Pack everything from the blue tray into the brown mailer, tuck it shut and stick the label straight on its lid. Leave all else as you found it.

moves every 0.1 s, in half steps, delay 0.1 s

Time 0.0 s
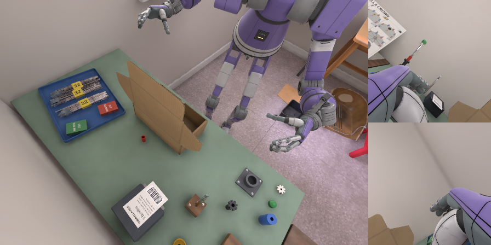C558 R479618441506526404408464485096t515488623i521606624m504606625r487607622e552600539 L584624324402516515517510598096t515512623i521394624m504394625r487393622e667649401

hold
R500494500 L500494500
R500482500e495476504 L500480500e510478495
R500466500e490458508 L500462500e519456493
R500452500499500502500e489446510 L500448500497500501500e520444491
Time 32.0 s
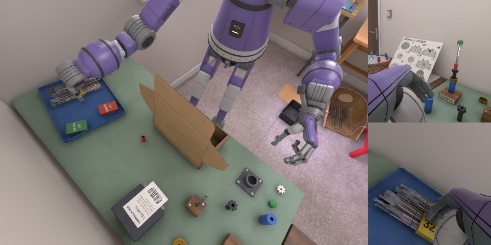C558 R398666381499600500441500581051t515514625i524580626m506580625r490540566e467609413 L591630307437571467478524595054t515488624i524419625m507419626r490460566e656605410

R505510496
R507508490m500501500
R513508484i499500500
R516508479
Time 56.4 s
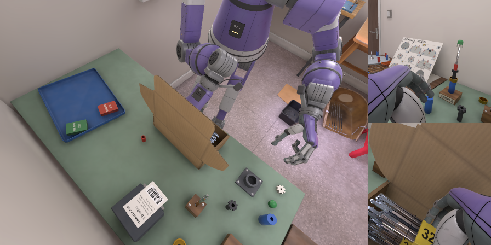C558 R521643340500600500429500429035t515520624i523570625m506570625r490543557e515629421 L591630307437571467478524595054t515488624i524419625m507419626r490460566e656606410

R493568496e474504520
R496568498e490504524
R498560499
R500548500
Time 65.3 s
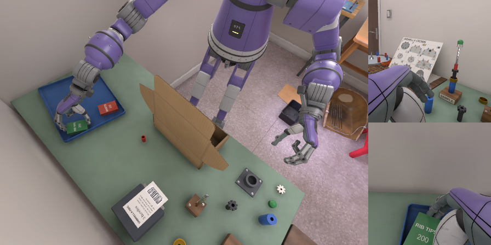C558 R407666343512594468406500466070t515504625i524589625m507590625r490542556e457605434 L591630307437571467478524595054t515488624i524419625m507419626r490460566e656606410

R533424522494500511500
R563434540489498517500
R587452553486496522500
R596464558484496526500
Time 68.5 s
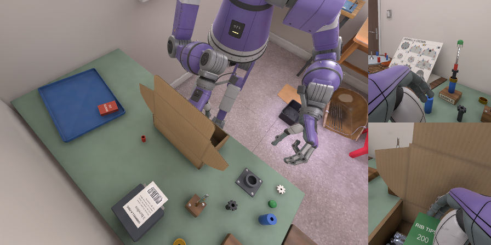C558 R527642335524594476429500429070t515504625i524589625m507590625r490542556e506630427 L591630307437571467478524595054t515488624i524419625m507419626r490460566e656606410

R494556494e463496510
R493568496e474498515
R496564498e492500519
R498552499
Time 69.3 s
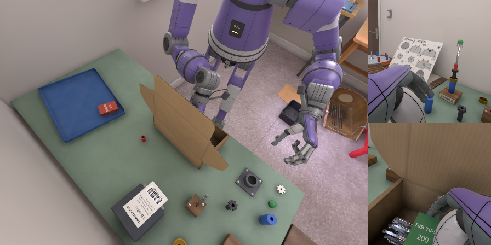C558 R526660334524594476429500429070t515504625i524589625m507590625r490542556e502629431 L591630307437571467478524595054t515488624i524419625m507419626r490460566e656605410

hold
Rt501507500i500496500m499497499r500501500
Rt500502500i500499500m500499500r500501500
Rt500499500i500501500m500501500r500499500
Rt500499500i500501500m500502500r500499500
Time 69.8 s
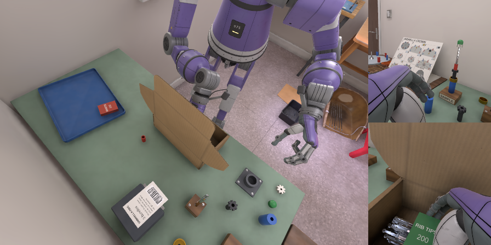C558 R526660334524594476429500429072t515503624i524590625m506590625r490543556e502629431 L591630307437571467478524595054t515488624i524419625m507419626r490460566e656605410

Rt500499500i500502500m500502500
Rt500498500i500503500m500503500
Rt500496500i500504500m500504500
Rt500497500r500499503
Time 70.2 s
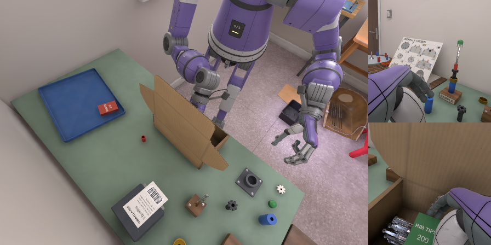C558 R526660334524594476429500429077t515501624i524593625m506593625r490542556e502629431 L591630307437571467478524595054t515488624i524419625m507419626r490460566e656605410

Rr500499505
Rr500499505
Rr500499506
hold
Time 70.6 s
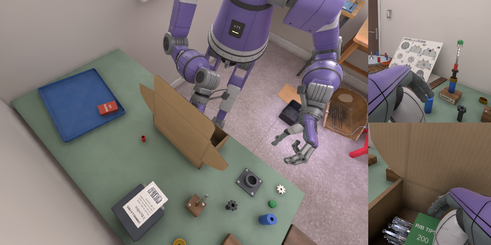C558 R526660334524594476429500429082t515498624i524595625m506595625r490541562e502629431 L591630307437571467478524595054t515488624i524419625m507419626r490460566e656605410

R500494500r500500503
R503464504
R502430508499500502500r500500501
R492412523502506510500e499500484
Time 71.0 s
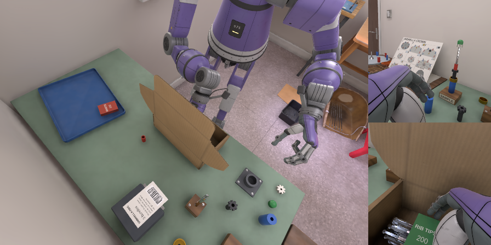C558 R526655334524594476429500429082t515498624i524595625m506595625r490540565e502629430 L591630307437571467478524595054t515488624i524419625m507419626r490460566e656605410

R478416542502514522500e498500490
R457442568504524536500e494500511
R442474585505530546500e490500531
R431490592504534552500e500504552
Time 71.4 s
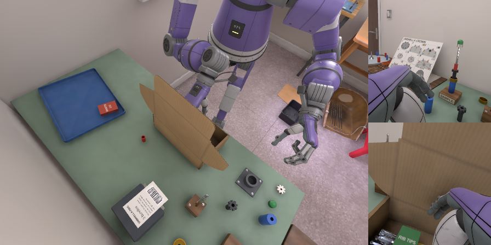C558 R519641344504597475422487438082t515498624i524595625m506595625r490540566e501629432 L591630307437571467478524595054t515488624i524419625m507419626r490460566e656605410

R432494591503534554500e523506569
R432496591504532552500e540506582
R431498592506532553500e544500591
R426504592509526552500e539492598
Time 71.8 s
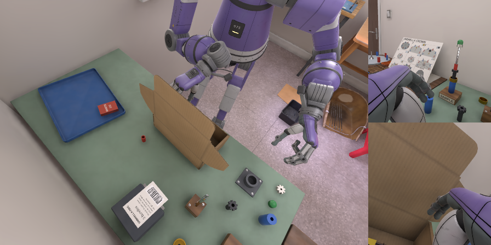C558 R504639363465592481420460456082t515498624i524595625m506595625r490540566e507630448 L591630307437571468478524595054t515488624i524419625m507419626r490460566e656606410

R425508590511520549500e525480599
R424516589513508543500e480472593
R421522585517500536500e459464591
R411528575524494524500
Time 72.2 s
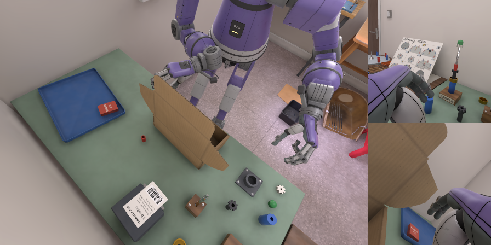C558 R487641381436576492432439460082t515498624i524595625m506595625r490540566e505625468 L591630307437571467478524595054t515488624i524419625m507419626r490460566e656605410

R402526557528494508500
R391524526534496486500
R386520496538498466500e421478492
R389514471537496452500e416486462
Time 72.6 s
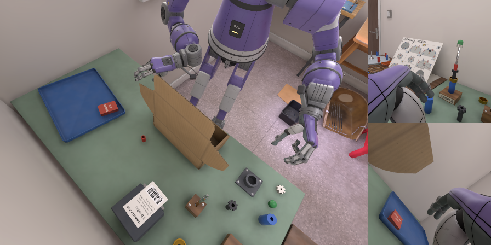C558 R467646391436577506434449446082t515498624i524595625m506595625r490540566e490618474 L591630307437571467478524595054t515488624i524419625m507419626r490460566e656605410

R400510458534492448500e417488447
R415508455529480445500
R429510458523468449500
R444510464515456454500
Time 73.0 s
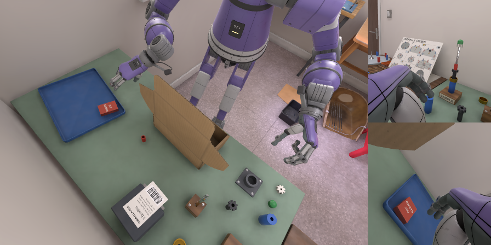C558 R448649384465591521428489431082t515498624i524595625m506595625r490540566e473613465 L591630307437571467478524595054t515488624i524419625m507419626r490460566e656606410

R456510468509448457500
R467510473502444462500
R474510477498442465500
R480512478495440466500
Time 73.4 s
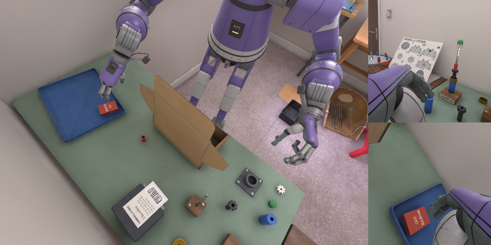C558 R439651377484597518458510410082t515498624i524595625m506595625r490540566e460601465 L591630307437571467478524595054t515488624i524419625m507419626r490460566e656606410

R480512478493440467500
R481512481492442468500
R479512480494440469500
R480512478494440469500
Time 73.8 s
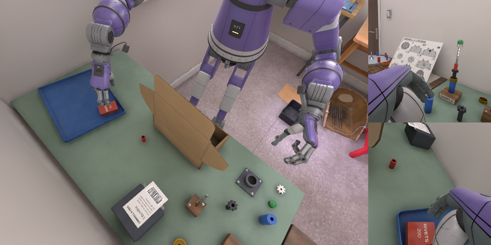C558 R435653372500599511501511401082t515498624i524595625m506595625r490540566e452594460 L591630307437571467478524595054t515488624i524419625m507419626r490460566e656606410

R483512477494442469500
R486510479493450474500
R489506483493458478500
R494504490497474489500
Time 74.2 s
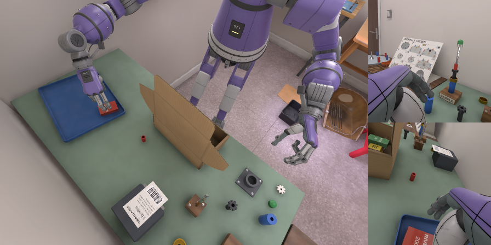C558 R432654368516598509540502408082t515498624i524595625m506595625r490540566e451597443 L591630307437571467478524595054t515488624i524419625m507419626r490460566e656606410

R499502497
hold
hold
hold
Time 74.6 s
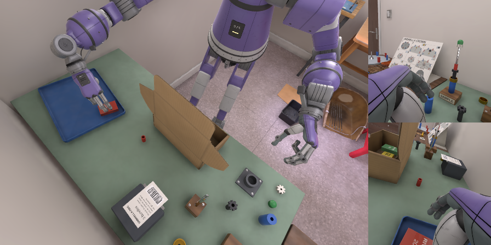C558 R432655367518598510547500412082t515498624i524595625m506595625r490540566e451598441 L591630307437571467478524595054t515488624i524419625m507419626r490460566e656606410

hold
R499516502t500505500i500494500m500495500
R501530503
R503540504t500505500i500494500m500495500
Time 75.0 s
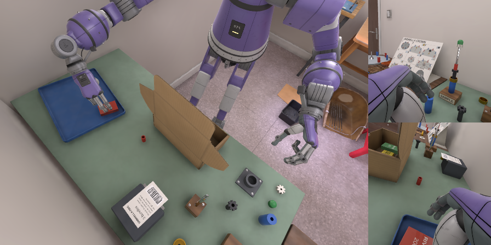C558 R432658367518598510547500412074t515502624i524590625m506592625r490540566e452598440 L591630307437571467478524595054t515488624i524419625m507419626r490460566e656606410

R501540503t500505500i500495500m500495500
R501538503t500505500m500495500
R500532500500498500500t500505500i500497500m500498500
R500528500t500501500i500499500m500498500
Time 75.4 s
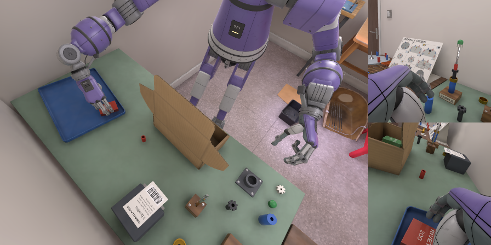C558 R432665368518598510547500412063t515508624i524585625m506586625r490540566e453601438 L591630307437571467478524595054t515488624i524419625m507419626r490460566e656606410

R500524500500500500500t500501500
R500516500
hold
hold
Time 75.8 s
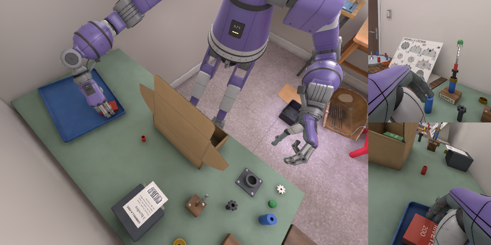C558 R432668368518598510547500412061t515509624i524585625m506585625r490540566e454602436 L591630307437571467478524595054t515488624i524419625m507419626r490460566e656606410

Rt500503500i500497500m500497500
Rt500508500i500491500m500492500
Rt500512500i500488500m500488500
Rt500511500i500488500m500488500
Rt500499500i499500500m500499500
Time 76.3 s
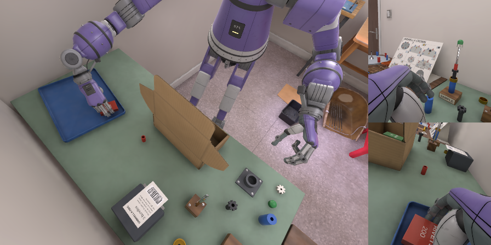C558 R432668368518598510547500412046t515515625i524576626m507576625r490540566e454602436 L591630307437571467478524595054t515488624i524419625m507419626r490460566e656606410

Rt501505499i499500499r500500499
Rt501511498i500498499m499500499r500500497
Ri500496500m500498500
Rt500510499i500493500m500496500r500500497
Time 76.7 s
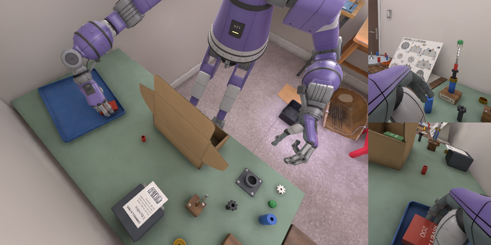C558 R432668368518598510547500412046t515517624i524578625m506578625r490540563e454602436 L591630307437571467478524595054t515488624i524419625m507419626r490460566e656606410

Rm500495499r500500497
hold
Rt501510499r500500497
hold
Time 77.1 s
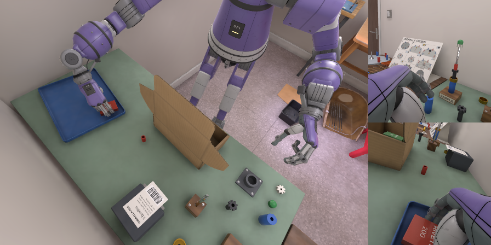C558 R432668368518598510547500412046t515516624i524576626m507577625r490540560e454602436 L591630307437571467478524595054t515488624i524419625m507419626r490460566e656606410

Ri499495499r500501497
hold
hold
Rr500501499
hold
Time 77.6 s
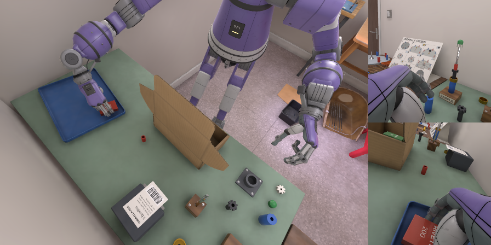C558 R432668368518598510547500412046t515516624i523576625m507577625r490542557e454602436 L591630307437571467478524595054t515488624i524419625m507419626r490460566e656606410

hold
Rm499496500r500501499e493490501
Re485480503
Re482476504
Re482476504
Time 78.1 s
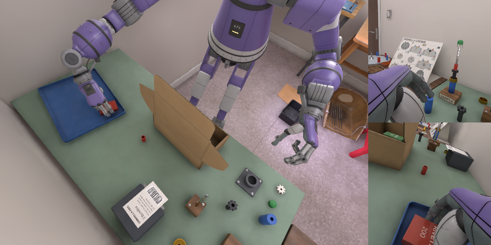C558 R432668368518598510547500412046t515516624i523576625m506577625r490543556e452599437 L591630307437571467478524595054t515488624i524419625m507419626r490460566e656605410

Re481476501
R498496499e482474504
R502468501499502502500e481468524
R510438503498506504500e478462550
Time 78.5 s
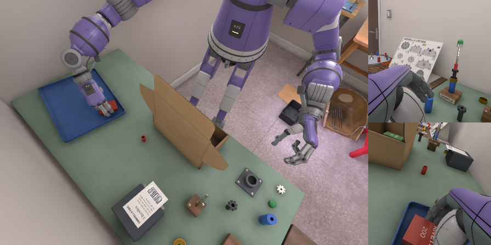C558 R432666368518598510547500412046t515516624i523576625m506577625r490543556e448593439 L591630307437571467478524595054t515488624i524419625m507419626r490460566e656606410

R531434510495520509500
R552452516494532515500
R563466518491536518500
R558478515490532515500
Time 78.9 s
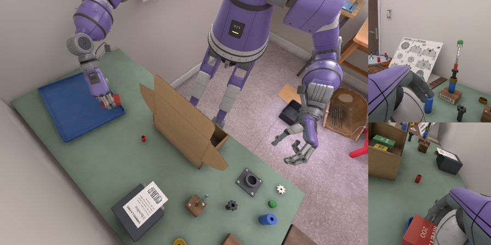C558 R440656370509600503529501404046t515516624i523576625m506577625r490543556e445582457 L591630307437571467478524595054t515488624i524419625m507419626r490460566e656606410

R553488512491528513500
R546492511491528513500
R545490513491528513500
R541490513489526512500
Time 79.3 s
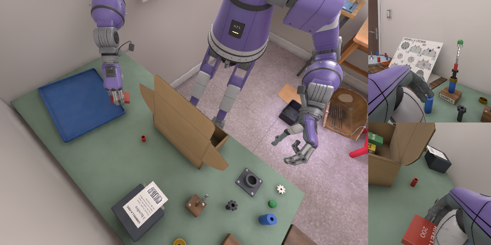C558 R450654373499600496510497401046t515516624i523576625m506577625r490543556e444574465 L591630307437571467478524595054t515488624i524419625m507419626r490460566e656606410

R536488512486528513500
R532488512486528513500
R534486513484532517500
R536482517479538523500
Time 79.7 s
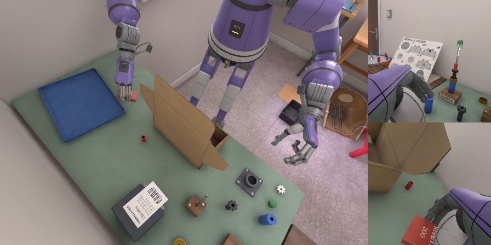C558 R457651375487598488491487401046t515516624i523576625m506577625r490543556e448576471 L591630307437571467478524595054t515488624i524419625m507419626r490460566e656606410

R536476521474546527500e556574543
R533470524471550530500e578592546
R533470524468550531500e602606543
R535470523466550530500e624612536
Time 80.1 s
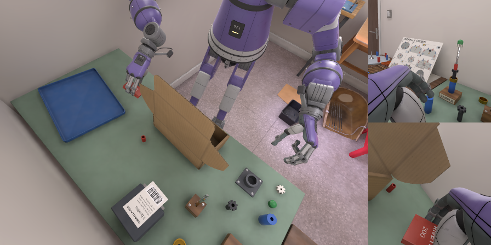C558 R463645380463590477464463414046t515516624i523576625m506577625r490543556e463593481 L591630307437571467478524595054t515488624i524419625m507419626r490460566e656605410

R544472519465546524500e633602523
R562472510459542517500e641592511
R582476496456530506500e629572500
R594488477459510487500e591546491
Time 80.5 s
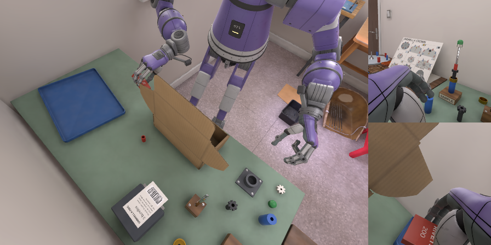C558 R475639382446577467447439441046t515516624i523576625m506577625r490543556e490611484 L591630307437571467478524595054t515488624i524419625m507419626r490460566e656606410

R597496458469494472500e557532483
R593502440486486463500e545538463
R587504426503486456500t499510499m501496499e545550436
R576506416520488454500e547560403
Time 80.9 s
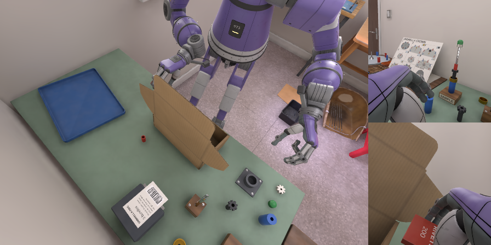C558 R494640371467583456436446446046t515516624i523576625m506577625r490543556e501620477 L591630307437571467478524595054t515488624i524419625m507419626r490460566e656606410

R574504408531488451500e550562371
R570506406535488451500e537552348
R568506409532488452500e510534340
R555506425529490459500t502510499e486514359
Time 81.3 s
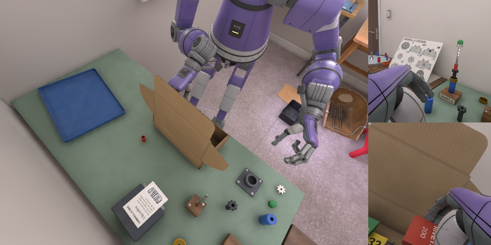C558 R510641352501597475428483432046t514516624i523576625m507577625r490543556e508630448 L591630307437571467478524595054t515488624i524419625m507419626r490460566e656606410

R541504445523492469500e490502395
R521500473e499498445
Re503498486
R500500500
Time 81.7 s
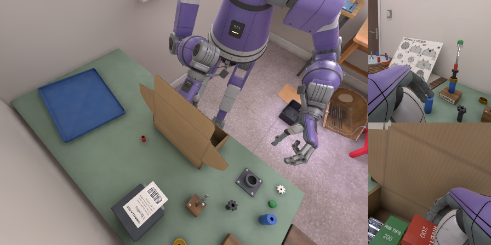C558 R516642346514598486430500429046t515516624i523576625m507577625r490543556e507630434 L591630307437571467478524595054t515488624i524419625m507419626r490460566e656606410

hold
hold
R496530498e471496507
R493560496e450494514
